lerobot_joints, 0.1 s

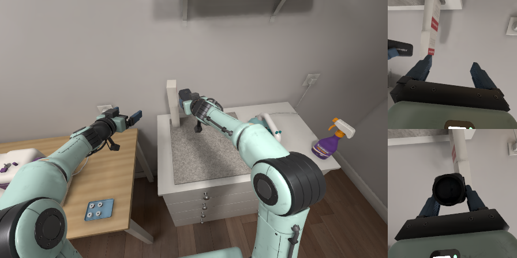R joints -42 23 -31 93 -55 6 47, 597 -76 288, 87 17 -46, -20 98 -1, 60. L joints -43 17 -54 102 98 27 -117, 566 184 283, 87 -33 -36, 36 93 0, 94. Torso joints 330. Camera 32 -12 754, 65 -10 -76, -15 -99 0
{"right_j1.pos": -42.0, "right_j2.pos": 23.4, "right_j3.pos": -31.4, "right_j4.pos": 93.0, "right_j5.pos": -55.4, "right_j6.pos": 5.6, "right_j7.pos": 47.5, "right_grip.pos": 64, "left_j1.pos": -43.2, "left_j2.pos": 17.1, "left_j3.pos": -54.1, "left_j4.pos": 102.4, "left_j5.pos": 98.4, "left_j6.pos": 26.6, "left_j7.pos": -116.6, "left_grip.pos": 100, "t1.pos": 330.1}

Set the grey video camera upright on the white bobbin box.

{"right_j1.pos": -46.2, "right_j2.pos": 22.9, "right_j3.pos": -27.7, "right_j4.pos": 86.0, "right_j5.pos": -52.0, "right_j6.pos": 17.7, "right_j7.pos": 45.9, "right_grip.pos": 58, "left_j1.pos": -43.3, "left_j2.pos": 17.1, "left_j3.pos": -54.1, "left_j4.pos": 102.5, "left_j5.pos": 98.4, "left_j6.pos": 26.5, "left_j7.pos": -116.7, "left_grip.pos": 100, "t1.pos": 330.1}
